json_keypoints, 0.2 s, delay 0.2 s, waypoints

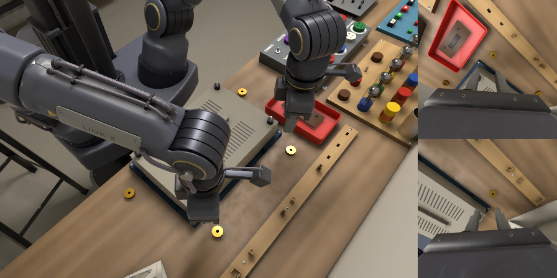R 514 -140 102, -1 0 -100, 68 -73 -1, 34. L 516 132 102, 0 0 -100, 56 -83 0, 34. Base. Camera 664 -270 639, -39 39 -84, 74 67 -3
{"right": {"points": [514.5, -139.8, 221.8, 495.4, -119.8, 102.0, 532.1, -159.4, 101.7]}, "left": {"points": [516.8, 131.9, 222.2, 531.6, 109.1, 102.2, 501.1, 154.0, 102.2]}, "base": [0.0, 0.0, 0.000]}

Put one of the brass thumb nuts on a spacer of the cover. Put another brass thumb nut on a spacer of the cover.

{"right": {"points": [542.3, -140.5, 161.8, 520.3, -124.9, 41.8, 563.7, -157.1, 41.8]}, "left": {"points": [544.9, 130.6, 162.2, 566.2, 113.7, 42.2, 523.0, 146.6, 42.2]}, "base": [0.2, -0.1, 0.000]}
